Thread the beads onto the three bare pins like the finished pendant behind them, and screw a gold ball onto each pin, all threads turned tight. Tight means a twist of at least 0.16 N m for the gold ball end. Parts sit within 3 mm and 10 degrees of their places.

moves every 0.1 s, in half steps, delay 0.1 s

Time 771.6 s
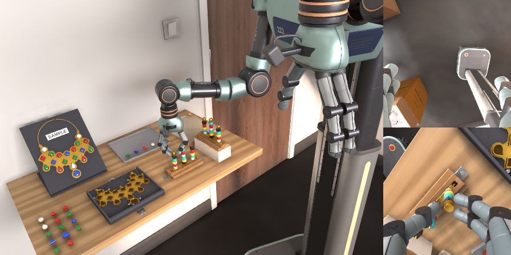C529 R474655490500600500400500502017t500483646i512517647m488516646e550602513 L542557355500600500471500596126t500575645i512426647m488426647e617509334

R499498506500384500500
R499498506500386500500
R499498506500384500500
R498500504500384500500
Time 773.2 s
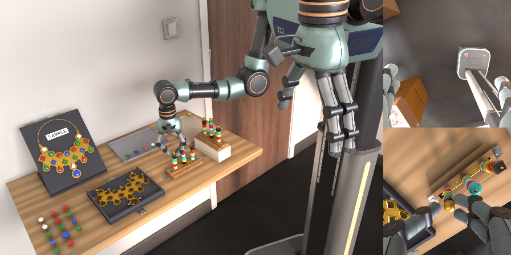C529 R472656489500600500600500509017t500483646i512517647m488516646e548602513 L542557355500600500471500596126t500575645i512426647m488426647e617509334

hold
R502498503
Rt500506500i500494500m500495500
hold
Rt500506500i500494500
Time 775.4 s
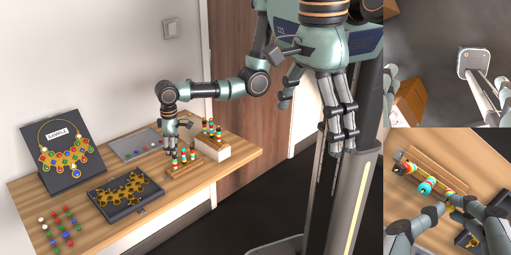C529 R473656490500600501457501410003t500490645i512511646m488510646e549602514 L542557355500600500471500596126t500575645i512426647m488426647e617509334

R503500500498614501500
R502500499498616501500
R502500499500618500500
R502498499500614500500
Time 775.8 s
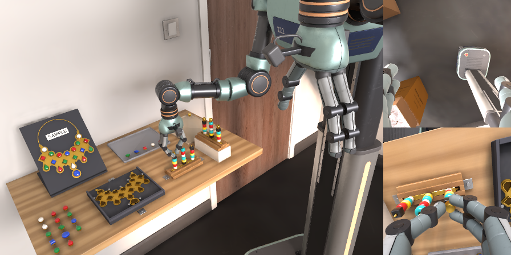C529 R474656490500600500407500462003t500490645i512511646m488510646e549602514 L542557355500600500471500596126t500575645i512426647m488426647e617509334

R502500499500614500500
R500500500500616500500
R500498500500616500500
R500500500500616500500
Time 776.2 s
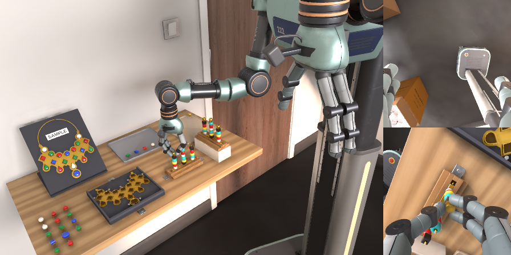C529 R473656489500600500410500544003t500490645i512511646m488510646e549602513 L542557355500600500471500596126t500575645i512426647m488426647e617509334

R500500500500616500500
R498498501500616500500
R498500501500616500500
R498500501500616500500
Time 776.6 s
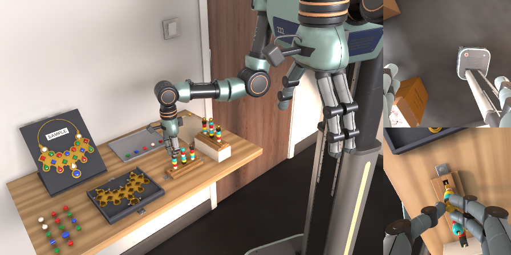C529 R473656489501600500472500596003t500490645i512511646m488510646e549602513 L542557355500600500471500596126t500575645i512426647m488426647e617509334

R500498503500618500500
R498498504500618500500
R498500504500618500500
R498500504501618502500
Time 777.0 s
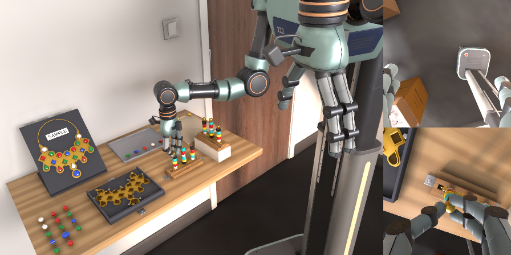C529 R472656489500600500562500579003t500490645i512511646m488510646e548602513 L542557355500600500471500596126t500575645i512426647m488426647e617509334

R499498506500592500500
R501498504500548500500
hold
hold
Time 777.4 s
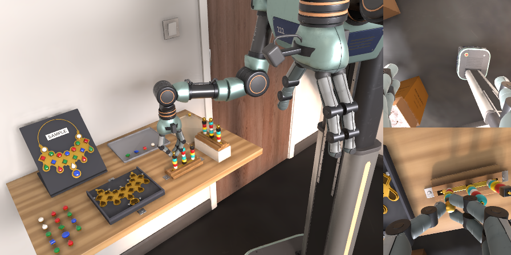C529 R472656489500600500588500547003t500490645i512511646m488510646e548602513 L542557355500600500471500596126t500575645i512426647m488426647e617509334

Rt500506497i500495498m500496498
Rt500502499i500498499m500499499
Rt500499500i500501500m500501500
Rt500498500i500502500m500502500
Rt500497500i500503500m500503500
Rt500496500i500504500m500504500
Rt500495500i500505500m500506500
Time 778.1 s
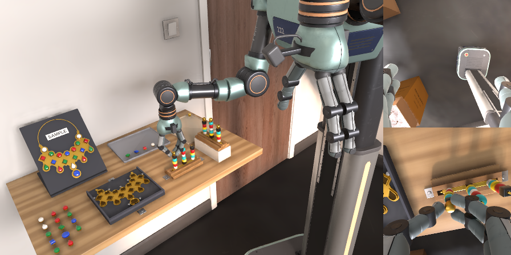C529 R472656489500600500588500547009t500487645i512513647m488513646e548602513 L542557355500600500471500596126t500575645i512426647m488426647e617509334

Rt500496500i500504500
Ri500501500m500502501
hold
R501498502500492500500m500499500
R503496500500456500500m500499500
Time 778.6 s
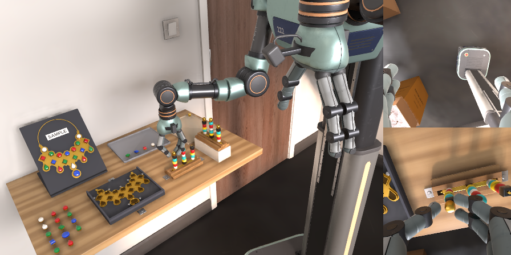C529 R472656489500600500588500547017t500483645i512517647m488518647e548602513 L542557355500600500471500596126t500575645i512426647m488426647e617509334

R503494500500418500500
R503494500500398500500
R503496500498394501500
R504496502498394501500
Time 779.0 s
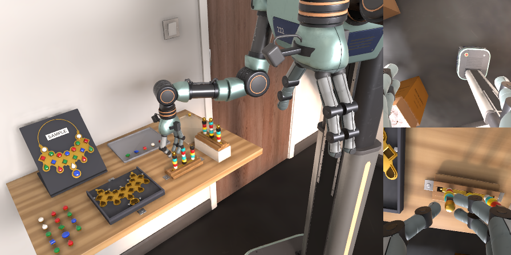C529 R472655489500600500555500584017t500483645i512517647m488517647e548602512 L542557355500600500471500596126t500575645i512426647m488426647e617509334

R504498502500392500500
R504498502500390500500
R504498502500392500500
R505500504500394500500
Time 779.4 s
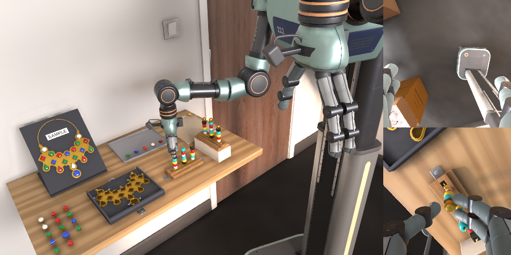C529 R473655489500600500471500596017t500483645i512517647m488517647e549602512 L542557355500600500471500596126t500575645i512426647m488426647e617509334

R505500504500390500500
R504500505500392500500
R502500506500394500500
R502502506500392500500
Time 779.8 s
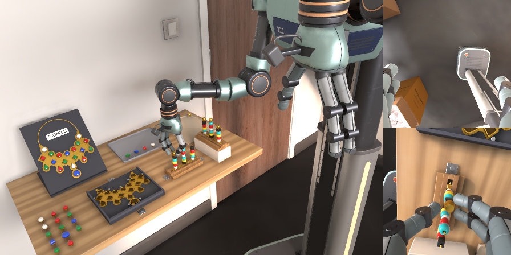C529 R473655489500600500412500547017t500483645i512517647m488517647e550602513 L542557355500600500471500596126t500575645i512426647m488426647e617509334

R501502504499398498500
R501502504500434500500
R500500503500476500500
hold
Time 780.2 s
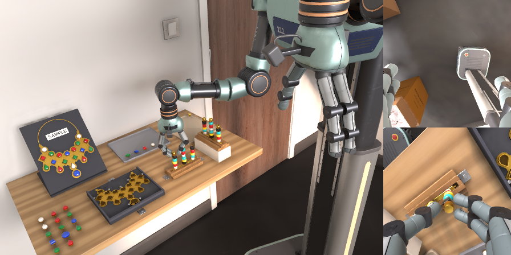C529 R473656490500600500400500493017t500483645i512517647m488517647e549602513 L542557355500600500471500596126t500575645i512426647m488426647e617509334

hold
R502498503t500504500i500496500m500496500
Rt500505500i500495500m500495500
Rt500505500i500495500m500495500
Rt500505500i500495500m500495500
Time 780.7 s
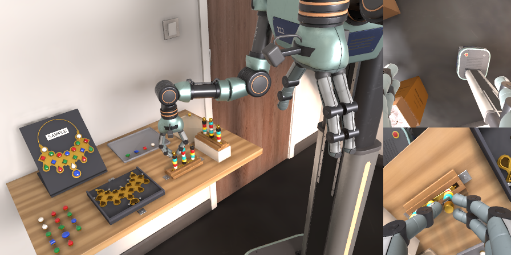C529 R474656490500600500400500491012t500486645i512514647m488514647e549602513 L542557355500600500471500596126t500575645i512426647m488426647e617509334

Rt500503500i500495500m500494500
Rt500499500i500495500m500499500
Rt500503498i500498499m500497498
Rt500509496i500496498m500494497
Rt500514494i500493496m500491496
